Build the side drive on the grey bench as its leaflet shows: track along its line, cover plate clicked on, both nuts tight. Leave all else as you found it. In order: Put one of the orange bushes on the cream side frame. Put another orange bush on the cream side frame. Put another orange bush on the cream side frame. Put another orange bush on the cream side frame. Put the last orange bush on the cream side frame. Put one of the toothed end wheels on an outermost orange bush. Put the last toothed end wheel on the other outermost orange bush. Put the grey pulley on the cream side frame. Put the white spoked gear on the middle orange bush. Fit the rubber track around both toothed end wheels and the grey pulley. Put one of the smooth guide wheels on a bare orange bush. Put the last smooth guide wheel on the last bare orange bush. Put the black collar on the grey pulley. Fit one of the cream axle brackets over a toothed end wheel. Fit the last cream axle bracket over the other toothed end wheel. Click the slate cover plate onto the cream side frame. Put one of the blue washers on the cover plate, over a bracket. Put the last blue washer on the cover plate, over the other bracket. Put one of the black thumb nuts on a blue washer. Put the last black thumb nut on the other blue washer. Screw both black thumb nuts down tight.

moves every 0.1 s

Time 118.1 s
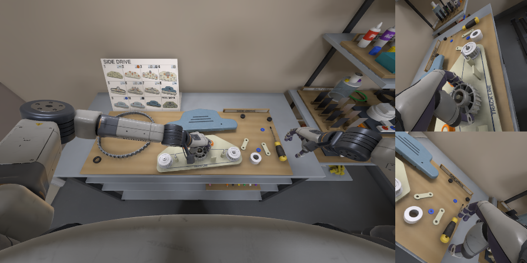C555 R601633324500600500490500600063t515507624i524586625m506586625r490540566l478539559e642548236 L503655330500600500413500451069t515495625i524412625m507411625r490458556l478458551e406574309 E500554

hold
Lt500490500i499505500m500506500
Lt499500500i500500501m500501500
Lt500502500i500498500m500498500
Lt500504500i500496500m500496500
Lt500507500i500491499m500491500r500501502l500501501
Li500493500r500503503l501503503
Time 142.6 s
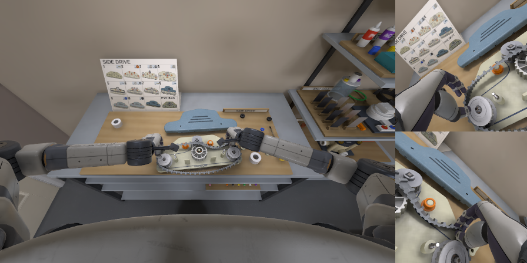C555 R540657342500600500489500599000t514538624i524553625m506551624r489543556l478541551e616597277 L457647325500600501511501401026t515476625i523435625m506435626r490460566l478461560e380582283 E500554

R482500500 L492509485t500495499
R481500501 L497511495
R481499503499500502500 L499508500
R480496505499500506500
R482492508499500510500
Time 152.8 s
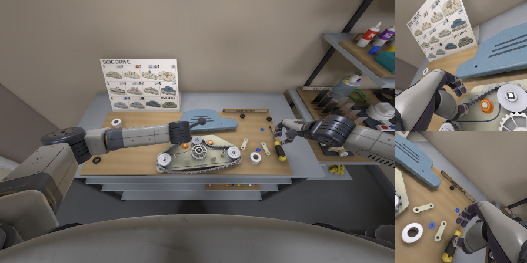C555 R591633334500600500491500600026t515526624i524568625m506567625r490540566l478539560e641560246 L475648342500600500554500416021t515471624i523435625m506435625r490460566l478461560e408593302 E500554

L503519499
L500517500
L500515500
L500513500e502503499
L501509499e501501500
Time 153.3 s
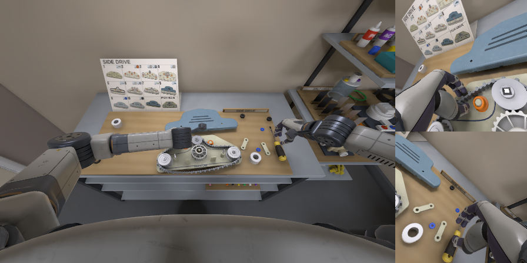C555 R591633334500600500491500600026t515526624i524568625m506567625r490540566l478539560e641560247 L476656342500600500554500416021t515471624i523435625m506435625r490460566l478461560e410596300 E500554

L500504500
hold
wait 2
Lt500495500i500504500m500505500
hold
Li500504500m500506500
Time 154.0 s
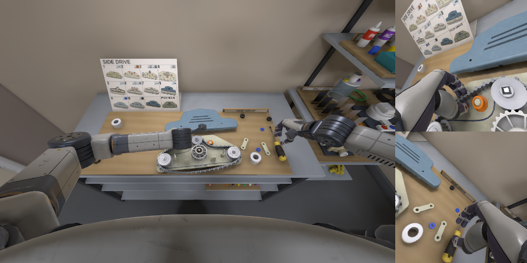C555 R591633334500600500491500600026t515526624i524568625m506567625r490540566l478539560e641560247 L476656342500600500554500416015t515468624i523438625m506439626r490460566l478461560e410596300 E500554

Lt500496500i500504500m500506500
Lt500496500i500504500m500506500
Lt500496500i500504500m500506500
Lt500495500i500504500m500506499
Lt500501500i500504500m500501499
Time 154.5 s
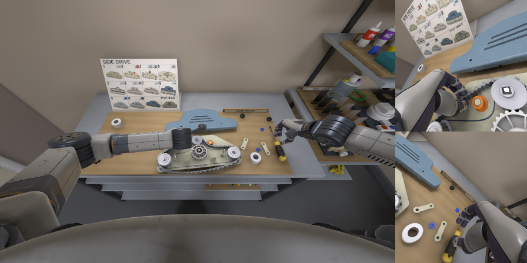C555 R591633334500600500491500600026t515526624i524568625m506567625r490540566l478539560e641560247 L476656342500600500554500416005t515464625i524444625m506446626r490460566l478461560e410596300 E500554

Lt500501499i500505500
Lt500496499i500501500m500502499
Lt501488497i499503498m500506498r500500499l501500499
Lt501482495i498505497m499509496r500500497l501500497
hold
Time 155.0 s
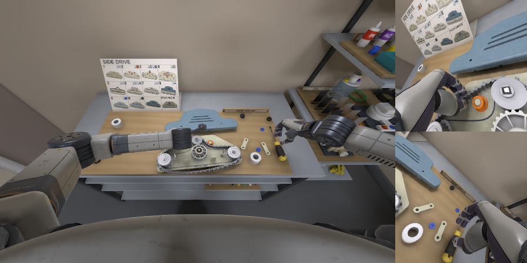C555 R591633334500600500491500600026t515526624i524568625m506567625r490540566l478539560e641560247 L476656342500600500554500416001t515462624i524445625m507447626r490460565l479461559e410596300 E500554

Lr500500497l501500497
Lr500500497l501500497
Li499507497r500500497
Lr500500497l500500498
Lr500500497l500500498
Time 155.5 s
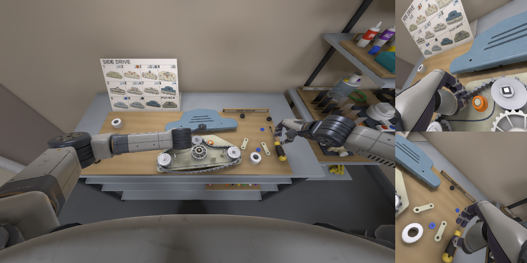C555 R591633334500600500491500600026t515526624i524568625m506567625r490540566l478539560e641560247 L476656342500600500554500416000t515461624i524446625m506447625r490460560l479461555e410596300 E500554

hold
Li499506498r500499498l500499498
L501498500
L502492500501503500500
L504487499501508500500r499499499l500499499
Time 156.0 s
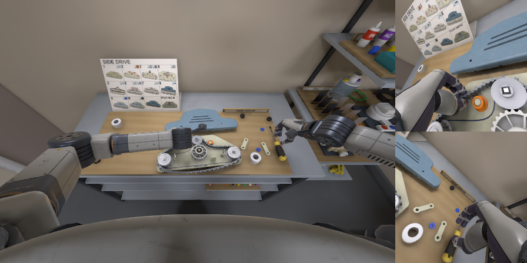C555 R591633334500600500491500600026t515526624i524568625m506567625r490540566l478539560e641560247 L476656342500600500554500416000t515461624i524446625m506447625r491460558l479460552e410596300 E500554

L506486496500513500500
L509489492500516500500
L512494488500517500500t501486495m500508496r500499499l500499499
L513499486500518500500t501484494i498508497m500509496e495494501
L513501486500518500500t501482493m499510495r500498499
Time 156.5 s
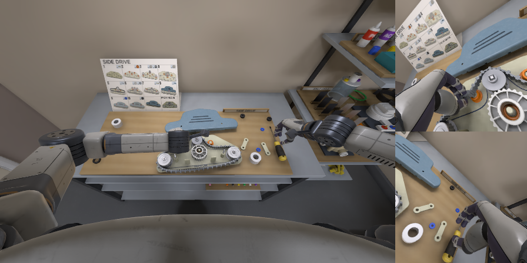C555 R591633334500600500491500600026t515526624i524568625m506567625r490540566l478539560e641560247 L481651337500600500529500404000t515461624i524446625m507447626r490458556l478458551e406593301 E500554

L511502488500516500500t501481492i497509496
L509506489500512500500
L505509492500508500500i498510496
L501510495
L496510498
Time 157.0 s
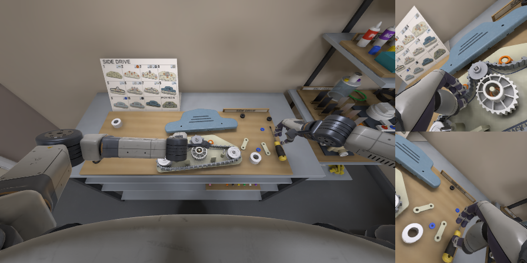C555 R591633334500600500491500600026t515526624i524568625m506567625r490540566l478539560e641560246 L484654333500600501511501401000t516460624i524444625m505448625r490457556l478458551e405593300 E500554

L491508499
L488505500
L487502500
L489501501
Lt500483493i497511495m500510494
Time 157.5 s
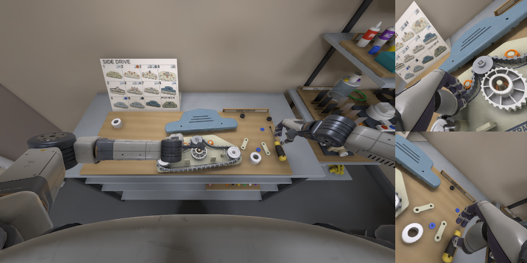C555 R591633334500600500491500600026t515526624i524568625m506567625r490540566l478539560e641560247 L480656334500600501511501401000t516460624i524444625m505448625r490457556l478458551e401592297 E500554

hold
hold
hold
hold
hold
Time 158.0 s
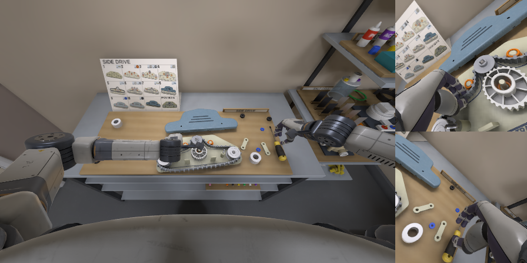C555 R591633334500600500491500600026t515526624i524568625m506567625r490540566l478539560e641560246 L479656334500600501511501401000t515460624i523445625m505448625r490457556l478458551e400592297 E500554

Lt499489496i499506498m500506497
Lt500498500i500501500m500501500
Lt500502500i500498500m500498500
Lt500503500i500496500m500496500
L499501500t500507500i500492500m500490500r500501501l500501501
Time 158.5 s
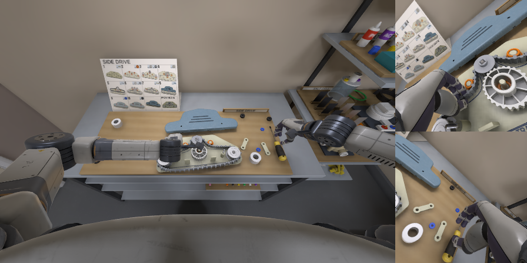C555 R591633334500600500491500600026t515526624i524568625m506567625r490540566l478539560e641560247 L479656334500600501511501401004t515463624i523443625m505446625r490457556l478458551e400592297 E500554

Lt500521500i501479500m500478500r500501502
Lt500527500i501467499m501469499r500502506l500501504
Li500475499m501475499r500501504l501501504
Li500491500m501488500r500503504l501501506
Lm501499501r500502503
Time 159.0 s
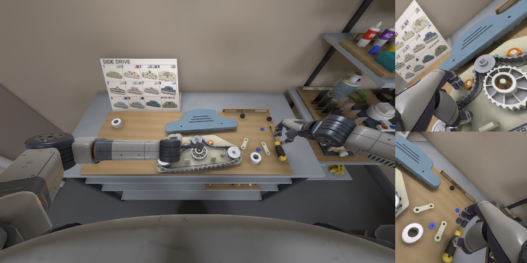C555 R591633334500600500491500600026t515526624i524568625m506567625r490540566l478539560e641560247 L479657334500600501511501401063t515490624i524411625m506413625r490460561l478460556e400592297 E500554

Li500503501r500501503l500501504
Li500502500l500500502
Lr500499502
hold
L500496500e500495503
L500487500r500500501
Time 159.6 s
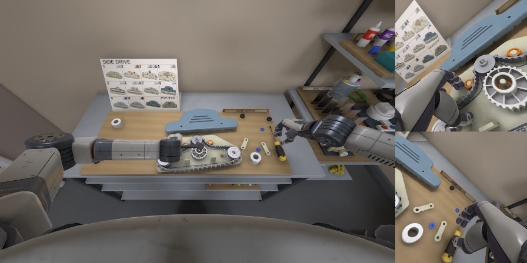C555 R591633334500600500491500600026t515526624i524568625m506567625r490540566l478539560e641560246 L479657334500600501511501401062t515492624i524415625m506415626r490460565l478461559e400592297 E500554

L494479504
L480477511500499500500
L465481517499497500500
L454489522500497500500e468477485
L449496525500496500500
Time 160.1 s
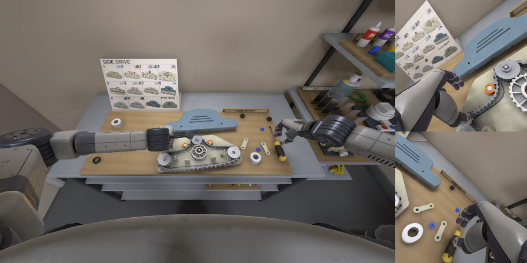C555 R591633334500600500491500600026t515526624i524568625m506567625r490540566l478539560e641560247 L467647340500600500514500401062t515492624i524415625m506415626r490460566l478461559e390583294 E500554

L448499526500496500500
L448500526500496500500
L447500526500496500500
L448500525500496500500e481484483
L447500526500496500500e484485485
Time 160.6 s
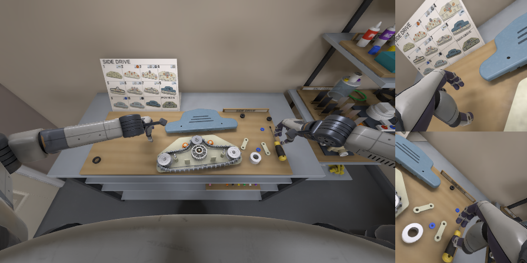C555 R591633334500600500491500600026t515526624i524568625m506567625r490540566l478539560e641560247 L441647353500600500521500402062t515492624i524415625m506415626r490460566l478461559e378576285 E500554

L449500526500497500500e487487487
L448500526500496500500e489490488
L448499526500496500500e492492491
L449500525500496500500e494492494
L449500525500496500500
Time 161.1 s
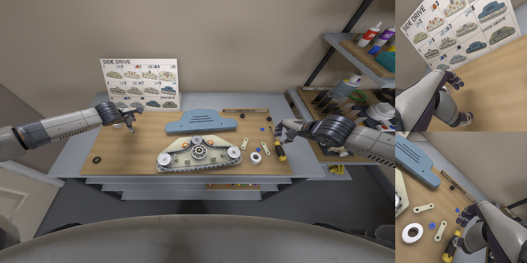C555 R591633334500600500491500600026t515526624i524568625m506567625r490540566l478539560e641560247 L415647365500600499527499404062t515492624i524415625m506415626r490460566l478461559e373570280 E500554

R500500500 L448500526500496501500
L448500525500496501500
L452500524501497500500
L458500521501497500500
L469500515
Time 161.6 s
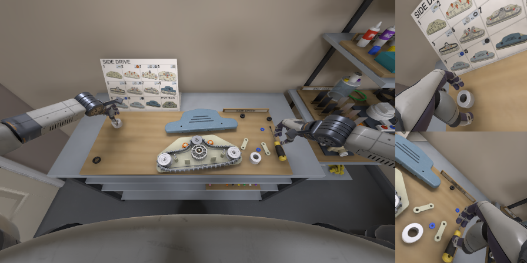C555 R591633334500600500491500600026t515526624i524568625m506567625r490540566l478539560e641560246 L391647378500600499532499405062t515492624i524415625m506415626r490460566l478461559e374569280 E500554

L481499510500498500500
L491499505
hold
hold
L500509500501500501500
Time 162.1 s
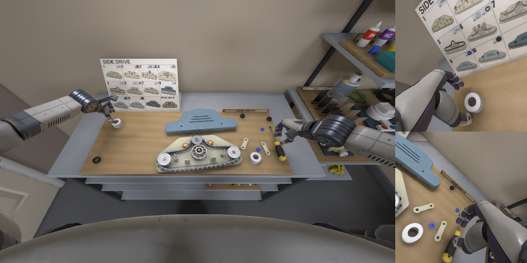C555 R591633334500600500491500600026t515526624i524568625m506567625r490540566l478539560e641560247 L386647380500600499534499406062t515492624i524415625m506415626r490460566l478461559e374570282 E500554

L500518500e504505504
L501524501
L500523501
L500521500
L500516500
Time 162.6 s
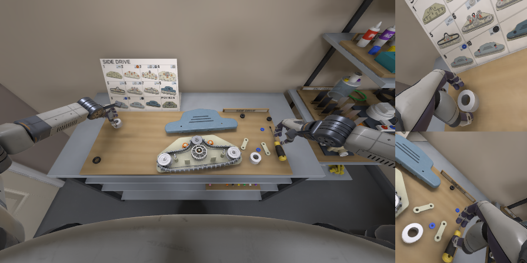C555 R591633334500600500491500600026t515526624i524568625m506567625r490540566l478539560e641560246 L385657380500600500534500406062t515492624i524415625m506415626r490460566l478461559e377574284 E500554

L501510500
hold
hold
hold
Lt500494500i500506500m500505500
hold
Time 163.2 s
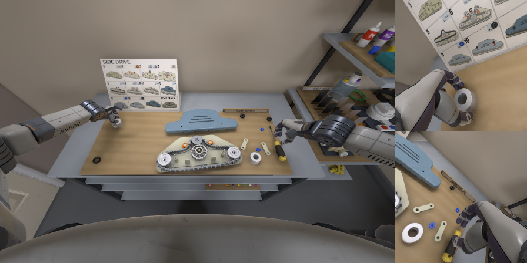C555 R591633334500600500491500600026t515526624i524568625m506567625r490540566l478539560e641560247 L386660381500600500534500406060t515491624i524416625m506416626r490460566l478461559e378575284 E500554

Li500505500m500505500
Lt500496500i500505500m500505500
Lt500496500i500505500m500506500
Lt500496500i500505500m500506499
Lt500499500i500500501m500501499
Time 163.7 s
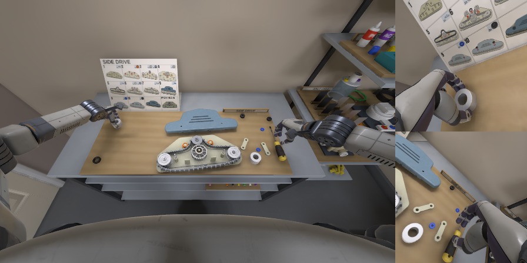C555 R591633334500600500491500600026t515526624i524568625m506567625r490540566l478539560e641560247 L386660381500600500534500406047t515486624i524424625m506424626r490460566l478461559e378575284 E500554

Lt501483498i499506499m500507498r500499499l501500499
Lt502467492i499514497m499514496r500500497l501500497
Lt504458486i498521495m499520493
Lm499521493r500500497
Lt504458485i498523494m500523492r500500497l500500498
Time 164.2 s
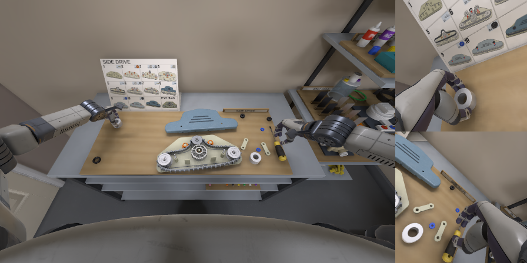C555 R591633334500600500491500600026t515526624i524568625m506567625r490540566l478539560e641560247 L386660381500600500534500406043t516482624i524424625m506424625r490460562l479460556e378575284 E500554

Lr500500497l500500498
Lr500500497l500500498
Lr500500497l500499498
L500498500
L500490500r500499498l500499498
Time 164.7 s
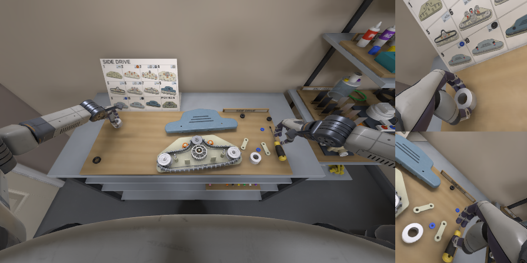C555 R591633334500600500491500600026t515526624i524568625m506567625r490540566l478539560e641560246 L386659380500600500534500406043t516482625i525425625m507424625r490460558l479459553e378575284 E500554

L504482499
L518478493
L534481487500499500500r499499499l500499499
L545486482500498500500e496494497
L551490480500497500500
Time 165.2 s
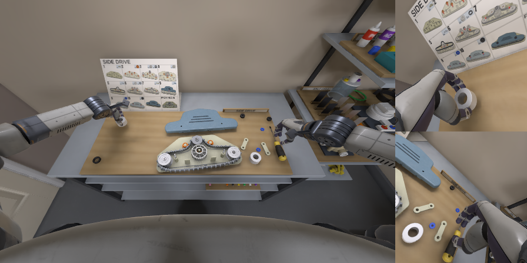C555 R591633334500600500491500600026t515526624i524568625m506567625r490540566l478539560e641560247 L400650375499600501536501407043t516482625i525425625m507424625r490459557l478458552e375571282 E500554

L552493479500497500500m499522493r500498499l500500499
L552494480500497500500
L553494480499497500500
L554493479499497500500e512506514
L553494479e513505515
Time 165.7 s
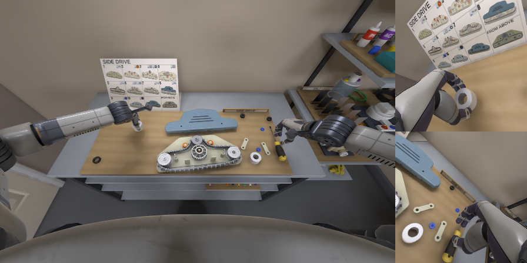C555 R591633334500600500491500600026t515526624i524568625m506567625r490540566l478539560e641560246 L426647365499600501541501409043t516482625i525425625m507424625r490457556l478458551e378574285 E500554

L552494480500498500500e516505518
L553494480500497500500
L553493480500497500500
L553493479499497500500
L553494479499497500500
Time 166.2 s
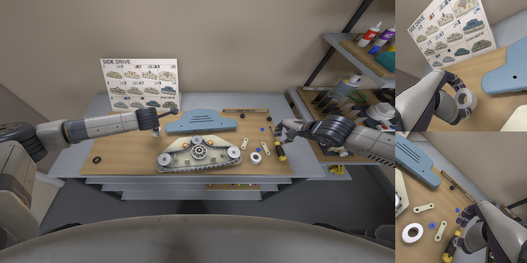C555 R591633334500600500491500600026t515526624i524568625m506567625r490540566l478539560e641560247 L452643354499600501545501411043t516482625i525425625m507424625r490457556l478458551e388579295 E500554

L552494479e533511523
L552494480500498500500e536510523
L550493481500497500500e538510522
L545494482e537511518
L534496487500498500500e529507513
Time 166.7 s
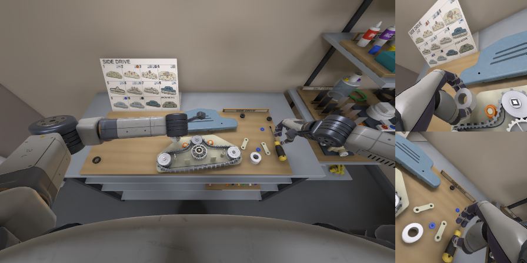C555 R591633334500600500491500600026t515526624i524568625m506567625r490540566l478539560e641560246 L476640344499600501549501413043t516482625i525425625m507424625r490457556l478458551e406584305 E500554

L523497491
L512499496
L505500498499500499500
L500500500
hold
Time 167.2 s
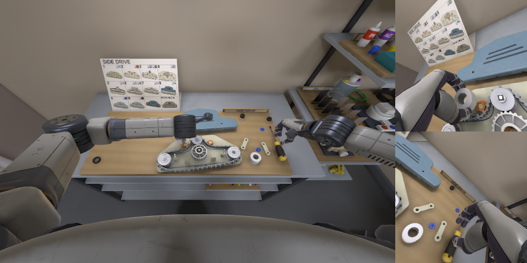C555 R591633334500600500491500600026t515526624i524568625m506567625r490540566l478539560e641560246 L481640343500600500550500413043t516482625i525425625m507424625r490457556l478458551e412586307 E500554

Lt505458484i496523494
L501501500501500501500
L502503500504500503500
L504507499506500506500
L506510499509500509500
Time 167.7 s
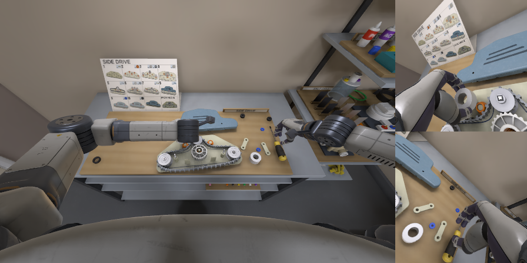C555 R591633334500600500491500600026t515526624i524568625m506567625r490540566l478539560e641560247 L482641343496600504550506413043t517482624i523424625m506424625r490457556l478458551e414587308 E500554

L508512499510499510500
L508512499510499509500
L506512498508500507500
L503512498
L501509499502500502500
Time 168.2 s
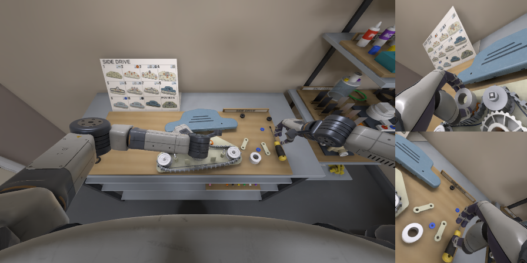C555 R591633334500600500491500600026t515526624i524568625m506567625r490540566l478539560e641560247 L484647343482597518548525416043t517482624i523424625m506424625r490457556l478458551e423591309 E500554

L500505500
L502502499
L503501497t502458484
L505501495
L505502494
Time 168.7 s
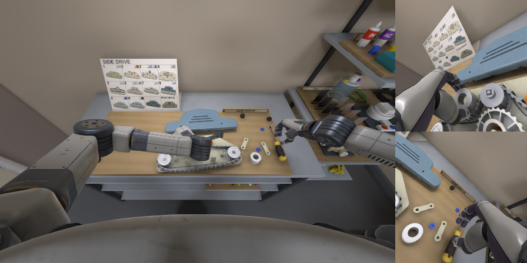C555 R591633334500600500491500600026t515526624i524568625m506567625r490540566l478539560e641560246 L485648341482596519548526416043t516482624i523424625m506424625r490457556l478458551e425592309 E500554

L506502494
L506502494
L505502495
hold
hold
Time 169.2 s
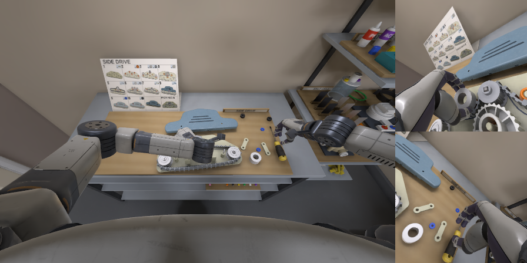C555 R591633334500600500491500600026t515526624i524568625m506567625r490540566l478539560e641560246 L487649340481596519548526416043t516481624i523424626m506423626r490457556l478458551e427593309 E500554

hold
hold
L502502498497500497500e497497501
L501503499494501495500
L499505501490503492500
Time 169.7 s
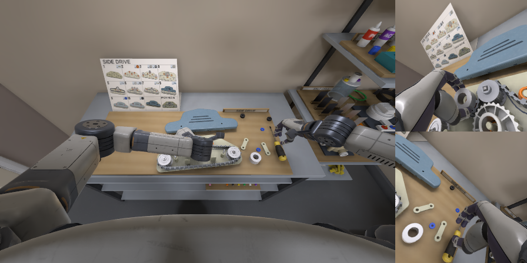C555 R591633334500600500491500600026t515526624i524568625m506567625r490540566l478539560e641560246 L487649340485598515549520415043t515481624i523424626m506423626r490457556l478458551e425592309 E500554

L498506502488505490500
L498507502489510492500
L499508501492516495500
L500507500495519497500
L500506500497521498500
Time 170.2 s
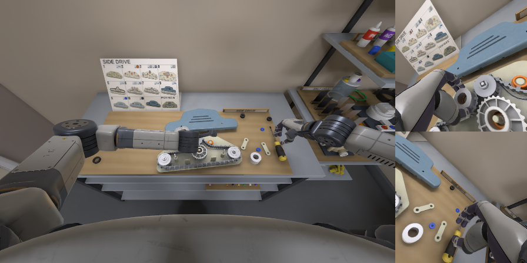C555 R591633334500600500491500600026t515526624i524568625m506567625r490540566l478539560e641560246 L486652341496600503530504405043t515481624i523424626m506423626r490457556l478458551e415590307 E500554

L500506500498521499500e481489497
L500504500498520499500e483487498
L500503500498520499500e483487498
L499504500498520499500t502459485
L499504500499520499500
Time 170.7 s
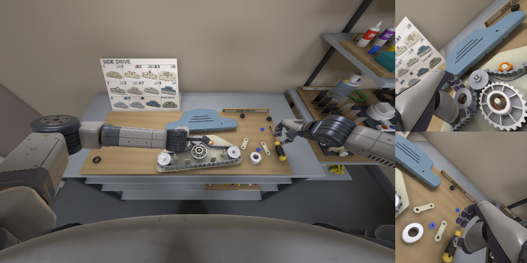C555 R591633334500600500491500600026t515526624i524568625m506567625r490540566l478539560e641560247 L486653341499600501496501400043t516482624i523424626m506423626r490457556l478458551e406584306 E500554

L499503500499518499500
L499503500500514500500
L499504501500510500500
hold
hold
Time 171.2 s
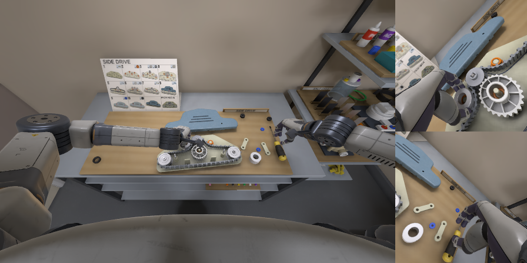C555 R591633335500600500491500600026t515526624i524568625m506567625r490540566l478539560e641560247 L486653341499600500478500402043t515482624i523424625m506424626r490457556l478458551e402581304 E500554

hold
hold
hold
hold
hold
hold
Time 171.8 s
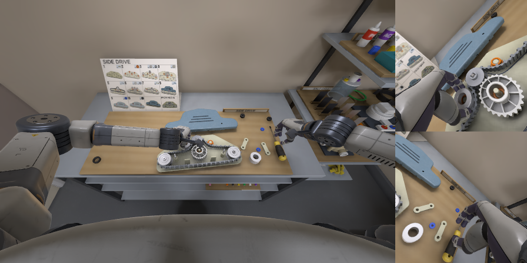C555 R591633335500600500491500600026t515526624i524568625m506567625r490540566l478539560e641560247 L486653341499600500478500402043t515482624i523424625m506424626r490457556l478458551e401581304 E500554

L500500501
hold
hold
hold
L500500500
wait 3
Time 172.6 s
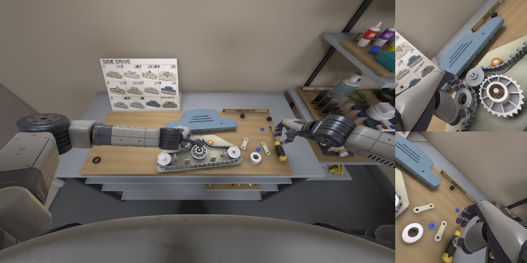C555 R591633334500600500491500600026t515526624i524568625m506567625r490540566l478539560e641560246 L486653341499600500478500402043t515482624i523424626m506424626r490457556l478458551e401581304 E500554

R499500499t500498500i500502500m500502500 Lt502460487i498522494m500521494
R491500496500502500500t500486500i500514500m500514500 Lt500480496i499511498m500510498
R480501491500505500500t500483500i500517500m500518500 Lt500501500i500499500m500500501
R466503485500509501500 Lt500502500i500497500m500498500
R457508481500511501500t500493500 L500499500t500504500i500495500m500496500
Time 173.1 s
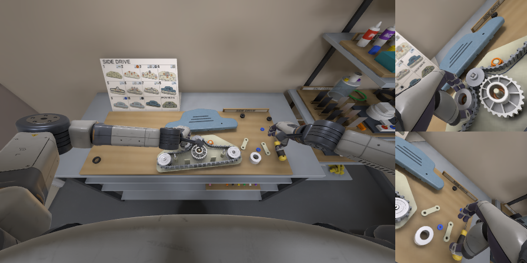C555 R581634330500600500499500600059t515510624i524584625m506585625r490540566l478539560e640562249 L486653341499600500479500402048t515485624i523422626m506422626r490457556l478458551e401581304 E500554

R460520483500510500500 L499492500t500511499i500489500m500489499r500501502l500501502
R470532487500508500500 L496484500t500512499i500491500m500489499r500501504l500501503
R484533493500505500500 L483478498500498500500t500509500i500496500m500496500r500503505l501502506
R494525497 L469477496500495500500t500500501m500501500r500501506l501501504
R499514499 L455484493500492500500r500500504l500500503e464484478
